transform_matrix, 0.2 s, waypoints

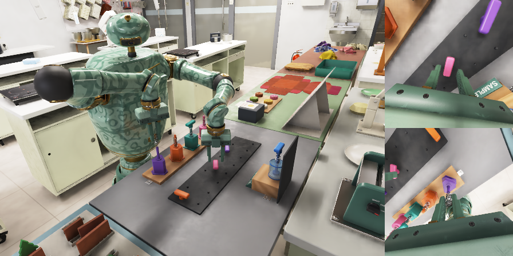R 344 -153 173, 0 0 -100, -44 -90 0, 15. L 521 -11 57, 0 0 -100, 85 53 0, 39. Base. Camera 943 -707 616, -54 71 -46, 81 59 -5
right matrix: 0.899 -0.437 0.000 0.344 -0.437 -0.899 -0.001 -0.153 0.000 0.001 -1.000 0.173; gripper: 0.015
left matrix: -0.534 0.846 -0.002 0.521 0.846 0.534 0.000 -0.011 0.001 -0.002 -1.000 0.057; gripper: 0.039
base: 0.000 0.000 0.000

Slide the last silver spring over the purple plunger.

right matrix: 0.899 -0.438 0.000 0.344 -0.438 -0.899 0.000 -0.153 0.000 0.000 -1.000 0.173; gripper: 0.010
left matrix: -0.534 0.846 0.002 0.521 0.846 0.534 -0.001 -0.011 -0.002 0.002 -1.000 0.057
